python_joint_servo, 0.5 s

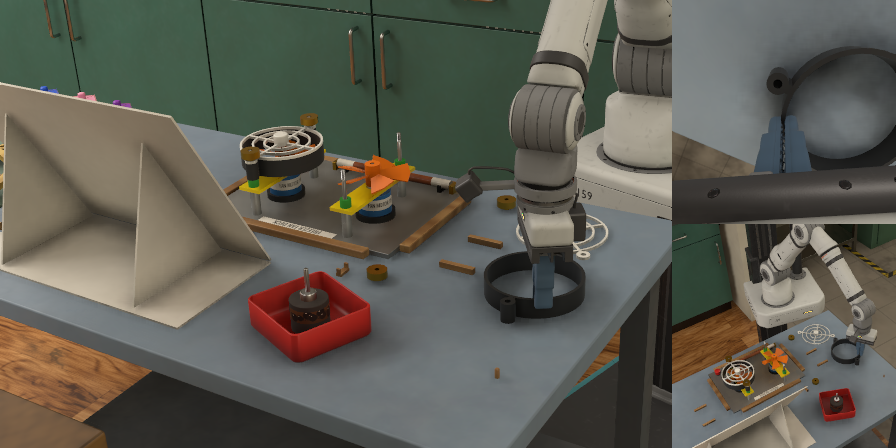R joints -21 32 99 0 48 -117, 576 193 31, 1 0 -100, -68 -74 -1, 2. Torso joints 433. Base. Camera 1481 894 699, -58 -68 -44, -74 67 -7
arm.servo_j([-0.359, 0.564, 1.729, -0.005, 0.840, -2.035])
arm.gripper.move(0.002)
torso.move(0.433)
base.move(0.000, 0.000, 0.000)

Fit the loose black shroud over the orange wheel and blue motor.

arm.servo_j([-0.250, 0.446, 1.766, -0.003, 0.920, -2.145])
arm.gripper.move(0.000)
